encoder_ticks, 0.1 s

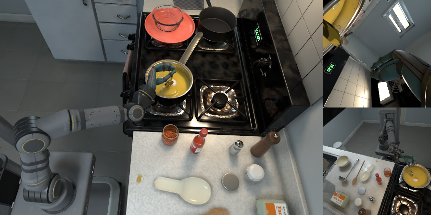R joints -86 19 -59 100 148 48 147, 503 397 1152, 92 37 8, -38 88 27, 0, tips 13 34 104, 20 44 105, 6 46 105. Torso joints 432. Camera 439 -152 1833, 4 49 -87, 100 2 5
1064,2264,1380,3190,3729,2591,3724,0,13,34,104,20,44,105,6,46,105,432

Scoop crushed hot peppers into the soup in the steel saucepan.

1064,2264,1380,3190,3729,2591,3724,0,14,41,102,19,41,104,5,42,103,432
